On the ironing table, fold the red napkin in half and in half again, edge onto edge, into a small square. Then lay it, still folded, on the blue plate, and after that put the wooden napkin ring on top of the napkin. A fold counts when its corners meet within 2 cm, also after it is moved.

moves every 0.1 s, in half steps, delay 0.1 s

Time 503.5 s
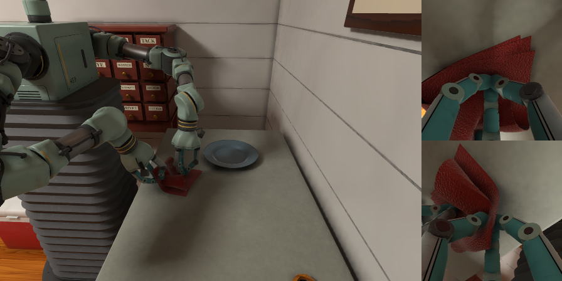C528 R456612403535589529407534510000t500487647i505502647m495504647e402556325 L476617420490598483599509495000t500504647i505496648m495496648e461539495

Li465522467m536522466
Lt500471480i464522467
hold
L501500502t500470479
L507500502
L514500505
L519500507i465523466m537522465
L521500509500498500500
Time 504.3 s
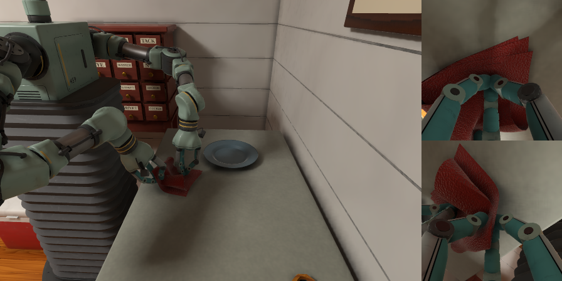C528 R456612403536589529407534510000t500487647i505502647m495504647e402556325 L477617420490598483599509495000t500504647i504495648m495496648e461539495

L521500509
L522500511
L521500509
L522500511
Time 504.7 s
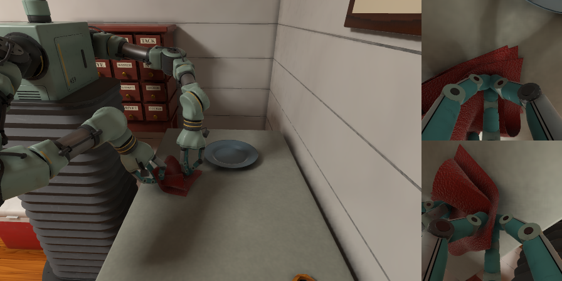C528 R456612403535589529407534510000t500487647i505502647m495504647e402556325 L480617421490598483599509495000t500504647i504495648m495495648e461539494

L521500509
L517500510
hold
L505500505m537523465
